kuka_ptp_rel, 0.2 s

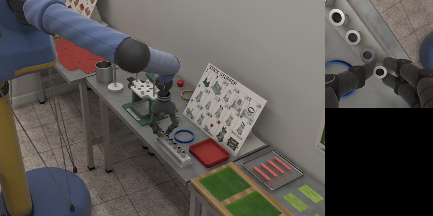R joints 89 70 -122 114 -60 -14 -15, 547 -491 69, 0 0 -100, -83 55 0, 13, tips 0 -20 176, 15 15 178, -15 16 178. Torso joints 817. Base. Camera -200 -2009 1330, 36 75 -56, 90 -43 1

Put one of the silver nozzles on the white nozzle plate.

GRIP(0.0)
